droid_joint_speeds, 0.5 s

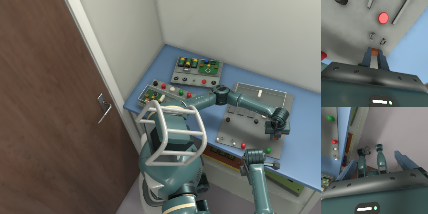R joints 117 38 -87 119 -62 96 -97, 334 -113 1103, 0 0 -100, 0 -100 0, 110. L joints 69 24 -68 74 -112 96 -61, 551 145 877, 0 0 -100, 96 -26 0, 18. Torso joints 379. Base. Camera 93 -585 2477, -4 55 -84, 98 -15 -15

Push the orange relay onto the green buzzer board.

[0.00, 0.00, 0.00, 0.00, 0.00, 0.00, 0.00, 0.00, 0.10, 0.05, 0.05, 0.08, 0.08, 0.13, 0.02, 1.00, 0.000, 0.000, 0.000, 0.000]
